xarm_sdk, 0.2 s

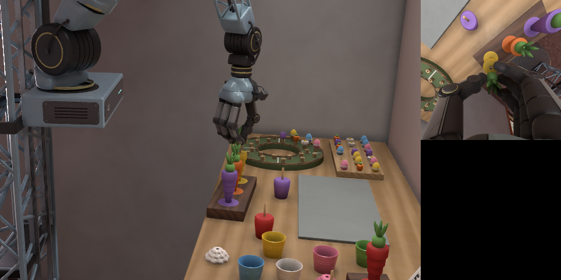R 528 94 168, 0 0 -100, -80 -60 0, 20, tips 0 -20 175, 30 14 176, 0 24 178, -30 15 176. Base. Camera 416 -1494 636, 2 96 -29, 100 -1 3
arm.set_servo_cartesian([528.5, 94.0, 168.2, 179.9, 0.1, -52.8])
arm.set_gripper_position(114)
arm.move_thumb(0.0, -19.9, 174.8)
arm.move_index(30.3, 13.5, 175.9)
arm.move_middle(0.0, 23.8, 178.3)
arm.move_ring(-30.3, 14.7, 176.0)
base.move(0.0, 0.0, 0.0)

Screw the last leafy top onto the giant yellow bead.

arm.set_servo_cartesian([533.7, 89.2, 164.1, 179.9, 0.1, -52.9])
arm.set_gripper_position(33)
arm.move_thumb(0.0, -12.8, 172.1)
arm.move_index(30.3, 13.4, 175.9)
arm.move_middle(0.0, 12.0, 174.5)
arm.move_ring(-30.3, 15.2, 175.9)
